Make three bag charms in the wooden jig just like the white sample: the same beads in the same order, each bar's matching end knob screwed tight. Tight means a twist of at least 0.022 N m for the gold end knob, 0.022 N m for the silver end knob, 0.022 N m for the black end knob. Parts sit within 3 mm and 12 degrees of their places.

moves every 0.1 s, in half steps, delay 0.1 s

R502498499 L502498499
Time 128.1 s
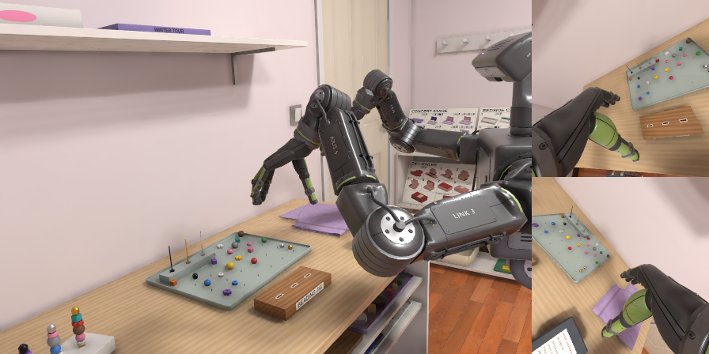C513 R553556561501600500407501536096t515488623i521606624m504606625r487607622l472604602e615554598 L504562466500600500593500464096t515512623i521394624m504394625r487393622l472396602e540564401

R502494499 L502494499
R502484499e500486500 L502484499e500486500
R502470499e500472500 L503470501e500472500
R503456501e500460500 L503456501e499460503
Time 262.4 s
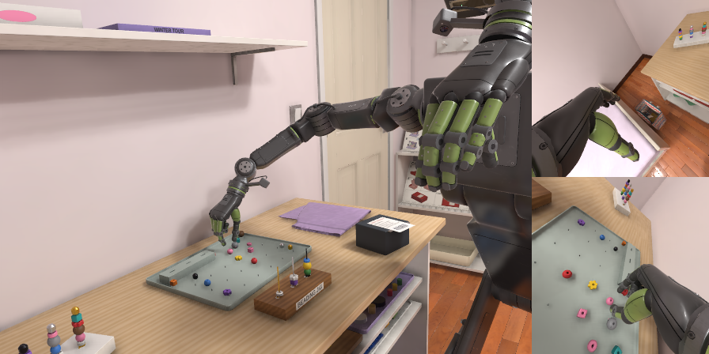C513 R463617548500600500428500431014t515526625i515567626m506544574r490540566l479539559e542533582 L549527365500600500586500552096t515512623i521394624m504394625r487393622l472396602e622529352

R501528502
R502522499e489510490
R502514499
hold
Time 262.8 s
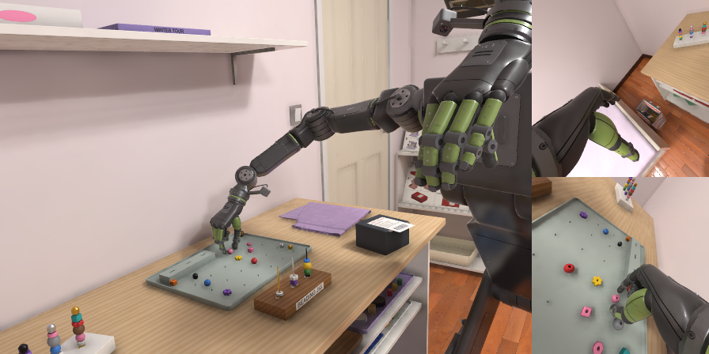C513 R463623548500600500428500431014t515526625i515567626m506544574r490540566l479539559e540535581 L549527365500600500586500552096t515512623i521394624m504394625r487393622l472396602e622529352

hold
hold
Rt500506500i500495500
hold
Rt500506500i500494500
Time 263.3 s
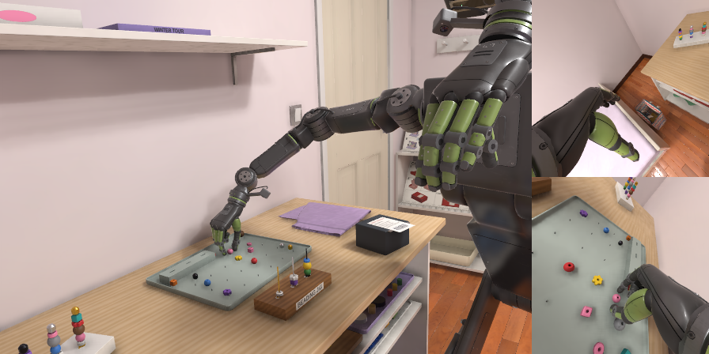C513 R463623548500600500428500431011t515528625i515565626m506544574r490540566l479539559e540535581 L549527365500600500586500552096t515512623i521394624m504394625r487393622l472396602e622529352

Rt500506500i500494500
Rt500506500i500494500
Rt501504499i501496499r500500499
Rt501508497i501492497m500500497r500500497l500500498
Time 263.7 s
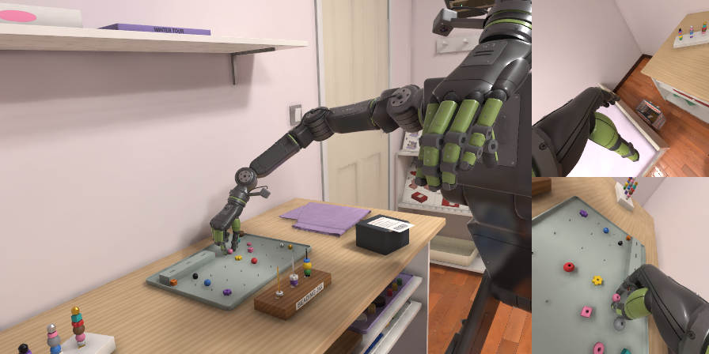C513 R463623548500600500428500431005t515532626i515561627m506544574r490540566l479539559e540535581 L549527365500600500586500552096t515512623i521394624m504394625r487393622l472396602e622529352

R503496501l500500497
R503488501t501511497i502490497m500500497r500500497
R506478494500496500500m500500497r500500497l501500497
R508468483500490500500
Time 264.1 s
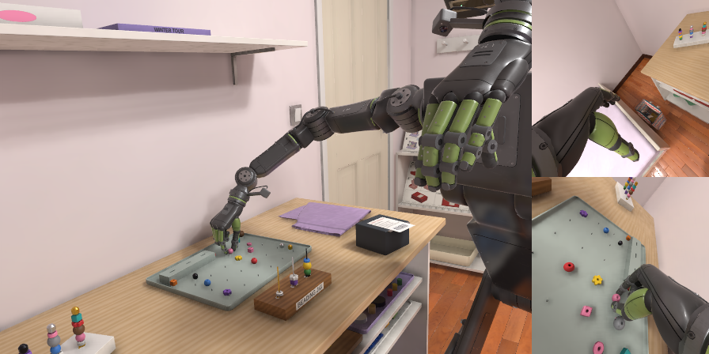C513 R463622548500600500428500430004t515533625i516560626m506544571r490540563l479539557e541534581 L549527365500600500586500552096t515512623i521394624m504394625r487393622l472396602e622529352

R516462466500484500500i501490497m500500497r500500497l501501498
R525460446500476500500
R532460427500472500500m500500497r500501498l500501498
R538458411500470500500
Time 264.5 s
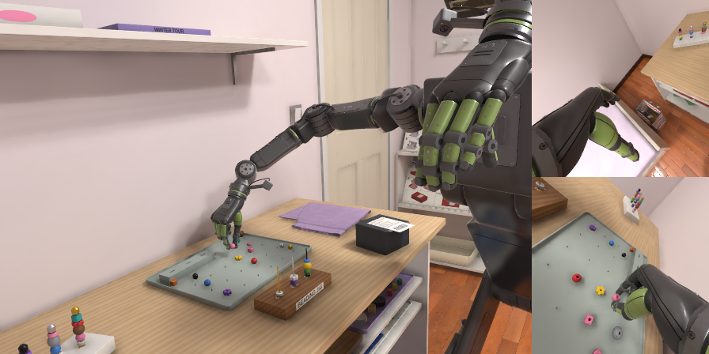C513 R466614539500600500439500421004t515533625i516561626m506544568r491540560l479540554e542531582 L549527365500600500586500552096t515512623i521394624m504394625r487393622l472396602e622529352

R544458401500470500500m500500497r499501498
R545458396500470500500
R545460396500470500500r499501499l500501499
R547462394500470500500
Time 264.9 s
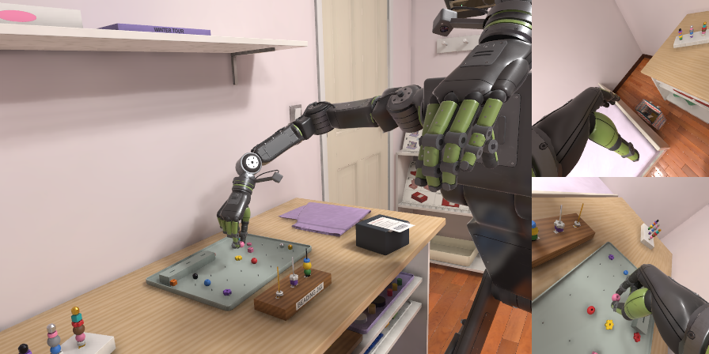C513 R475606518500600501458501409004t515533625i516561626m506544565r490541558l479540553e540532581 L549527365500600500586500552096t515512623i521394624m504394625r487393622l472396602e622529352

R547462394500470500500
R546464397499470498500
R546464397499468498500e463516460
R547466394500468500500
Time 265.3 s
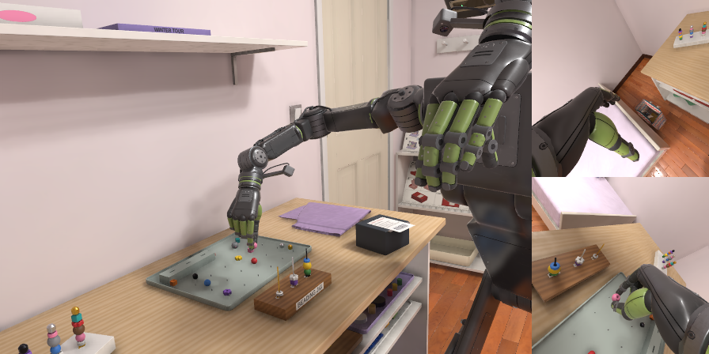C513 R485599496500600501479501402004t515533625i516561626m506544565r490542558l479541552e534535574 L549527365500600500586500552096t515512623i521394624m504394625r487393622l472396602e622529352

R544470401498470501500
R540476413497470499500
R532482427500472500500
R527492445500476500500
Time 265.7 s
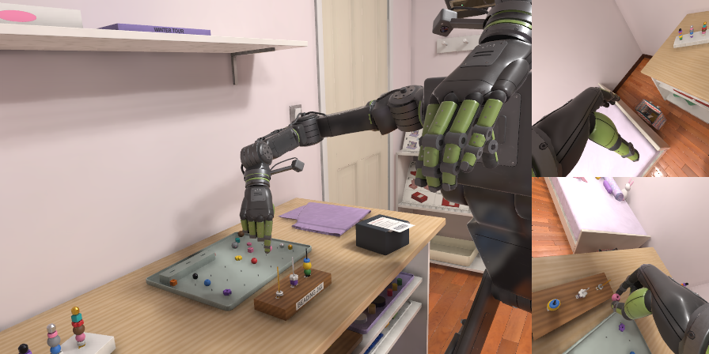C513 R494593476500600500502500400004t515533625i516561626m506544565r490542558l479541552e526540564 L549527364500600500586500552096t515512623i521394624m504394625r487393622l472396602e622529352

R519500462500480500500
R512506478500484500500
R507506488500490500500
R503504498
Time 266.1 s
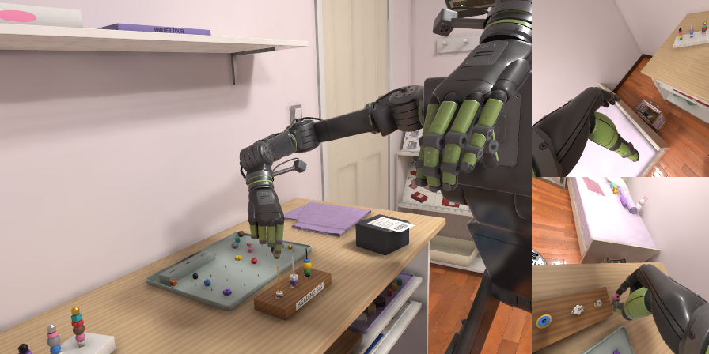C513 R497594468500600501517501401004t515533625i516561626m506544565r490542558l479541552e524542558 L549527364500600500586500552096t515512623i521394624m504394625r487393622l472396602e622529352

hold
hold
hold
R503500501
R503504501
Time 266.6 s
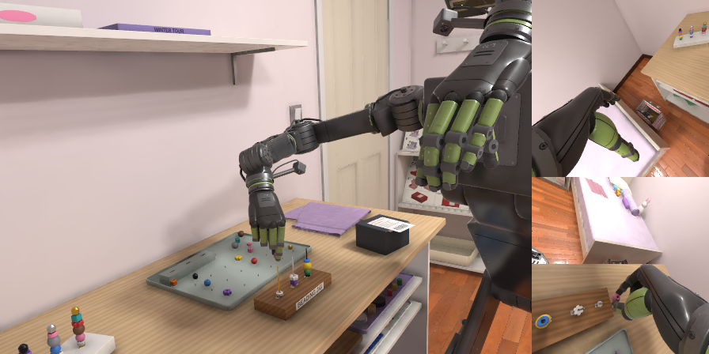C513 R497594468500600501517501401004t515533625i516561626m506544565r490542558l479541552e524542558 L549527364500600500586500552096t515512623i521394624m504394625r487393622l472396602e622529352

R502508499
R502510499
R502508499
R501508502
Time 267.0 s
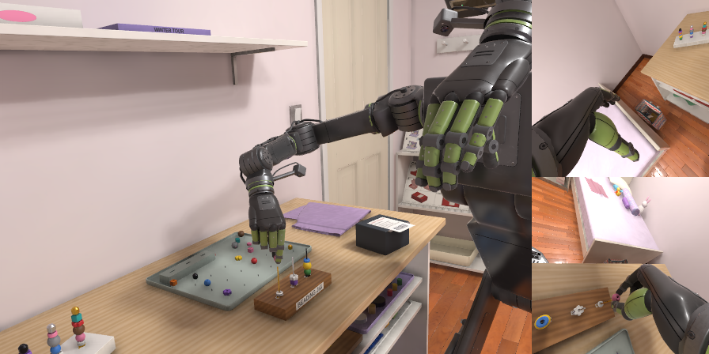C513 R497597468500600501517501401004t515533625i516561626m506544565r490542558l479541552e524543558 L549527364500600500586500552096t515512623i521394624m504394625r487393622l472396602e622529352

R501508502498500501500
R503508501
R503508501
R503508501
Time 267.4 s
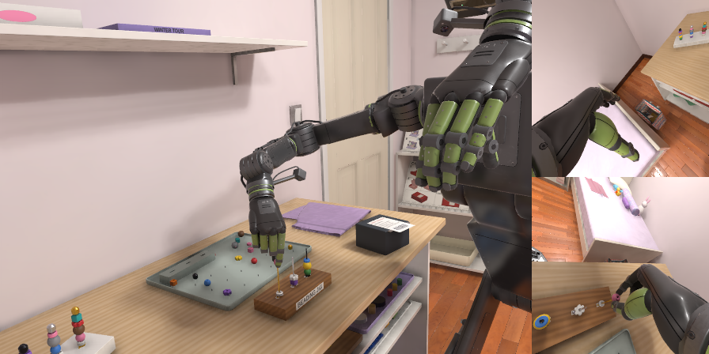C513 R497599468500600500517500401004t515533625i516561626m506544565r490542558l479541552e524544558 L549527364500600500586500552096t515512623i521394624m504394625r487393622l472396602e622529352

R502508499
R502508499
R501508502
R501508502
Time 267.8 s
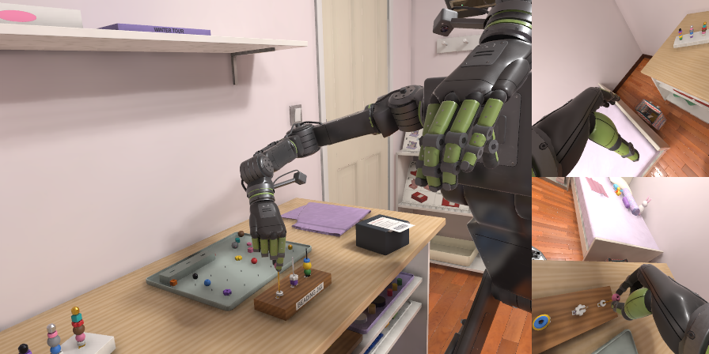C513 R497601468500600500517500401004t515533625i516561626m506544565r490542558l479541552e524545558 L549527364500600500586500552096t515512623i521394624m504394625r487393622l472396602e622529352

R503508501
R503510501
R502510499
R502508499
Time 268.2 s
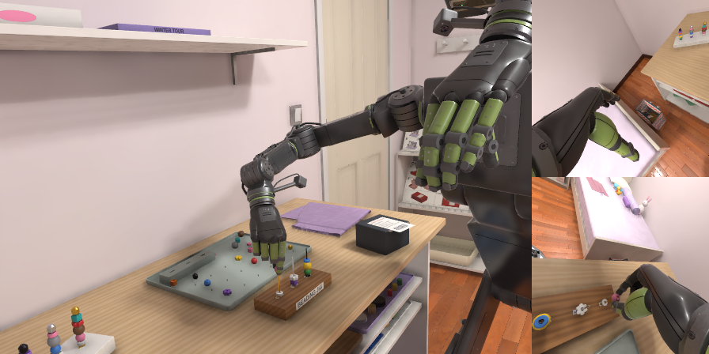C513 R497604468500600500517500401004t515533625i516561626m506544565r490542558l479541552e524546557 L549527364500600500586500552096t515512623i521394624m504394625r487393622l472396602e622529352

R503508501
R503508501
R503508501
R503508501
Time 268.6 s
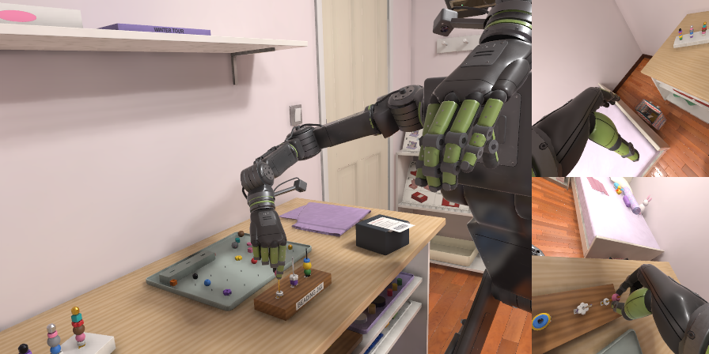C513 R497606468500600500517500401004t515533625i516561626m506544565r490542558l479541552e525547557 L549527364500600500586500552096t515512623i521394624m504394625r487393622l472396602e622529352

R502506499
hold
R501498502
hold
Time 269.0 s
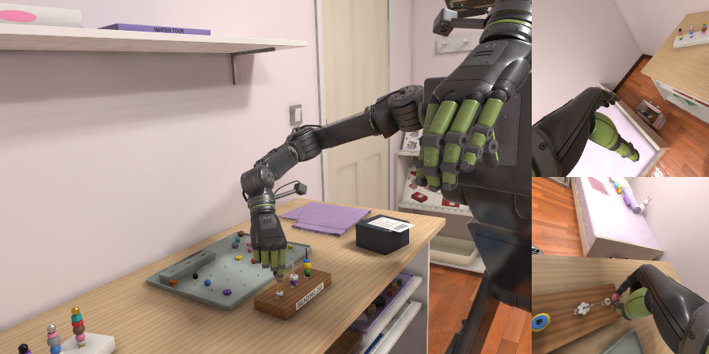C513 R497607468500600500517500401004t515533625i516561626m506544565r490542558l479541552e525547557 L549527364500600500586500552096t515512623i521394624m504394625r487393622l472396602e622529352

hold
hold
Rt500507498i501492498
R502494499t500502499i500497499
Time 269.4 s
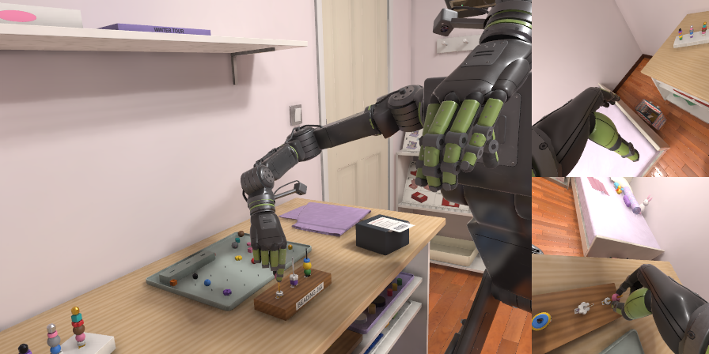C513 R497607468500600500517500401004t515533625i516561626m506544565r490542558l479541552e525547557 L549527364500600500586500552096t515512623i521394624m504394625r487393622l472396602e622529352

R502490499t500499500i500501500e496492498
R503486501t500497500i500503500
R503476501t501496500i500505500
R502464503t500493500i499507500m500499503r500500502l500498502
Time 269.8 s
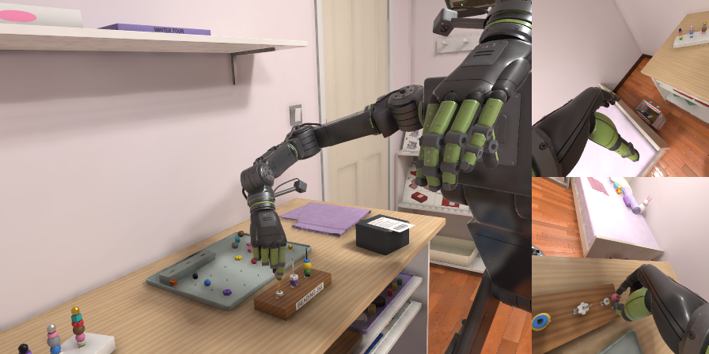C513 R497604468500600500517500401009t515530625i516563626m506544565r490542558l479541552e524545557 L549527364500600500586500552096t515512623i521394624m504394625r487393622l472396602e622529352

R498458520500512500500t500495500i499505500m500498504l501498503
R494462542500526500500m500500507r500499506l500498506
R486474571500540500500
R483490592500552500500r500499505
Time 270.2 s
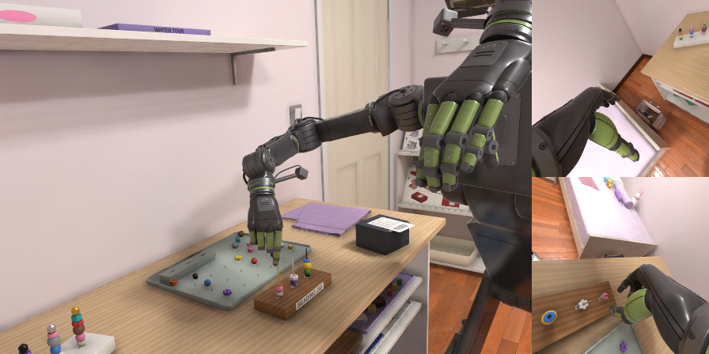C513 R495597476500600500499500400016t515526625i515569626m506543571r490541563l478539558e528540566 L549527364500600500586500552096t515512623i521394624m504394625r487393622l472396602e622529352

R481502600500558500500m500500502r500500502l501500502
R479508601500558500500m500500502r500500502
R479510601500558500500
R481510600500558500500
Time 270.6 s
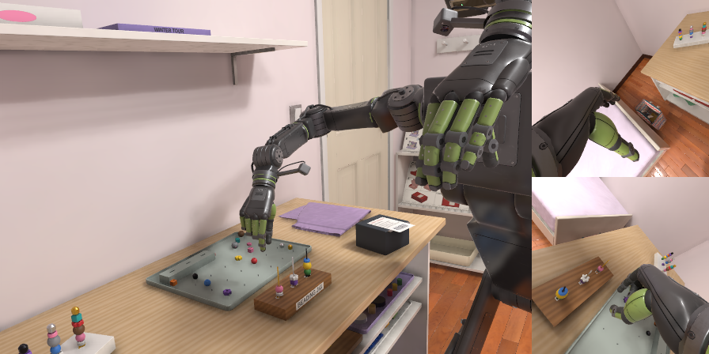C513 R490599498500600500457500410016t515525625i515569626m506543574r490540566l479539559e540531581 L549527365500600500586500552096t515512623i521394624m504394625r487393622l472396602e622529352

R481510600500558500500
R480512598500558500500
R479512601500560500500
R479510601500560500500
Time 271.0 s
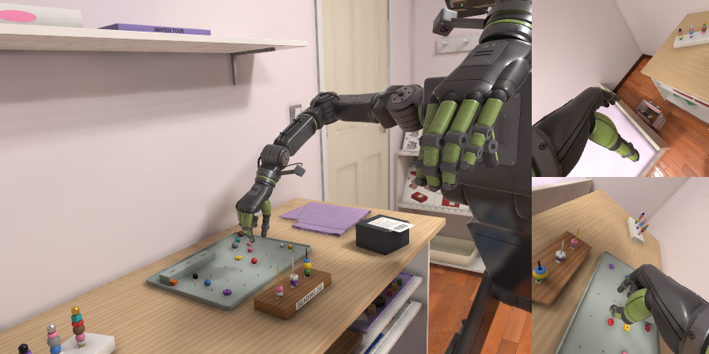C513 R485602520500600500423500436016t515525625i515569626m506543574r490540566l479539560e549522588 L549527365500600500586500552096t515512623i521394624m504394625r487393622l472396602e622529352

R481510600500558500500
R480512598500558500500
R481512600502560499500e518494510
R480512598503560501500
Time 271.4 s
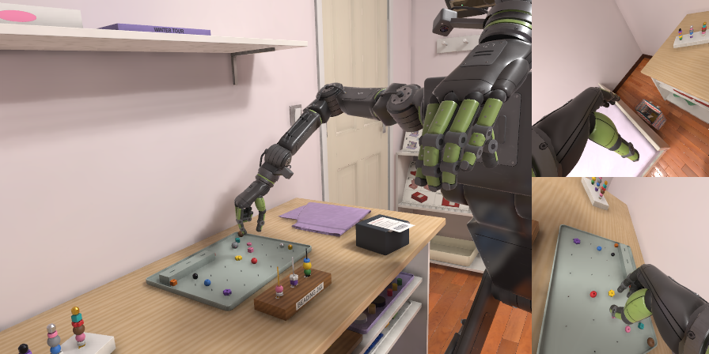C513 R480605542501600500403501475016t515525625i515569626m506543574r490540566l479539560e554518590 L549527365500600500586500552096t515512623i521394624m504394625r487393622l472396602e622529352

R480510598501560502500
R481512600500560500500
R481514600500558500500
R481518597501558502500
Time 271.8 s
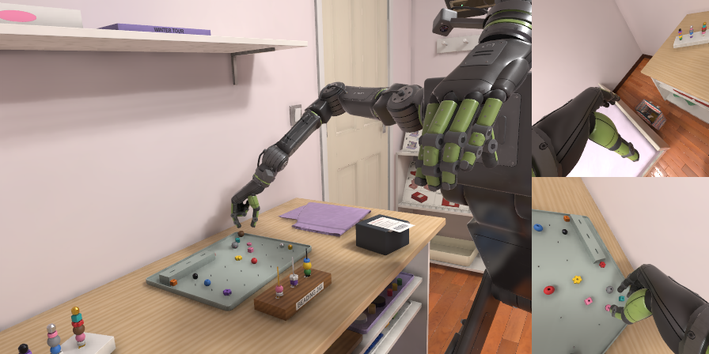C513 R475608563501600500402501518016t515525625i515569626m506543574r490540566l479539560e555518591 L549527365500600500586500552096t515512623i521394624m504394625r487393622l472396602e622529352

R483518585501558502500
R486518571500558500500
R489516554502552499500
R494516539502546499500
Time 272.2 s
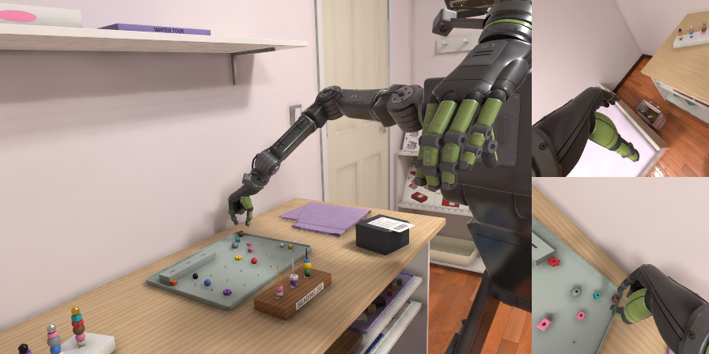C513 R471612579501600500418501557016t515525625i515569626m506543574r490540566l479539560e551521589 L549527365500600500586500552096t515512623i521394624m504394625r487393622l472396602e622529352

R498512523501534502500
R500508512501524502500
R502504503
R502500499500504500500
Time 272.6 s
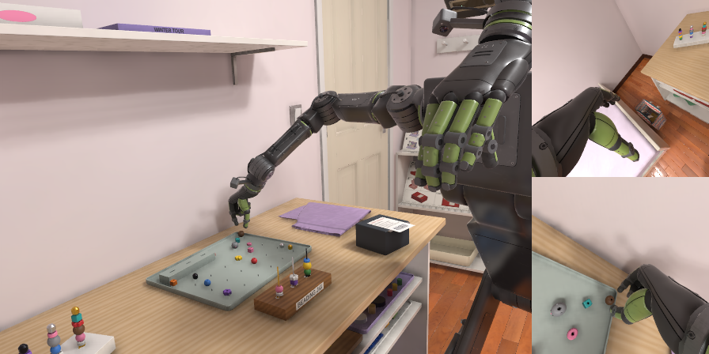C513 R470615583500600500430500571016t515525625i515569626m506543574r490540566l479539560e548524587 L549527365500600500586500552096t515512623i521394624m504394625r487393622l472396602e622529352

R502498499
R502498499
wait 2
R502508499
R502520499
